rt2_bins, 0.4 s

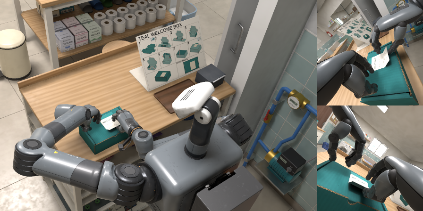R 527 -17 108, 60 -1 -80, 80 -11 60, 21, tips 17 27 124, 25 65 124, 6 65 125, -14 65 120. L 570 81 114, 5 -14 -99, -38 91 -14, 29, tips 17 -24 123, 26 -70 125, 6 -69 125, -15 -69 121. Base. Camera -357 536 1357, 51 -45 -73, -57 -81 10

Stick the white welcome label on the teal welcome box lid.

0 130 128 127 128 186 132 200 128 128 128 128 128 128 128 128 128 128 128 128 124 156 115 80 109 125 153 128 131 128 128 125 128 128 123 128 128 124 128 128 128 128
